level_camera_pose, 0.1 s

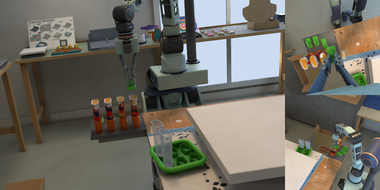R -93 423 1420, 0 100 1, 99 0 11, 11. Base. Camera 632, -3 33 94, 100 10 0
R477606605500600501599500511011 B500500500

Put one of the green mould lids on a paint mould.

R478608599500600500599500511008
